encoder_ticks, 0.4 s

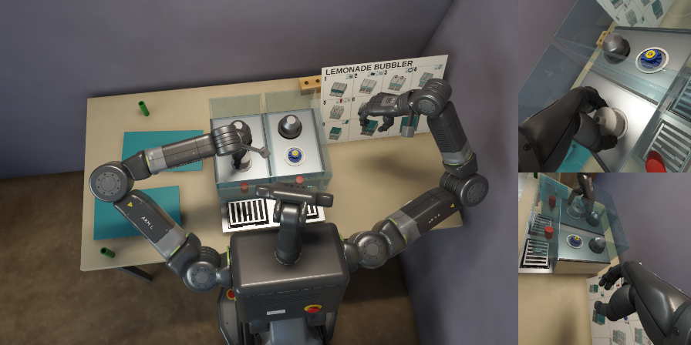R joints 118 67 -54 101 114 -102 -9, 438 -307 302, -4 -6 -100, 57 82 -7, 29, tips 15 25 124, 24 69 126, 7 69 126, -10 40 66, -22 39 59. L joints 139 40 -95 121 101 -78 57, 429 87 196, -22 10 -97, -88 41 24, 51, tips 14 -13 125, 23 -78 126, 7 -79 125, -10 -43 56, -22 -42 51. Torso joints 113. Base. Camera -74 98 1343, 36 -5 -93, -12 -99 1
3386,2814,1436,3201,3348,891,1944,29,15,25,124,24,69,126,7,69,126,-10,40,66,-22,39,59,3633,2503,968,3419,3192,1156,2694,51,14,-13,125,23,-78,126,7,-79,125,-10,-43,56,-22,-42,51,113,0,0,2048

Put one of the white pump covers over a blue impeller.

3386,2814,1436,3200,3348,891,1944,30,15,25,124,24,69,126,7,69,126,-10,40,65,-21,39,59,3644,2545,959,3511,3094,1217,2767,36,15,-27,123,22,-71,125,7,-72,123,-10,-43,55,-21,-41,52,112,0,0,2048
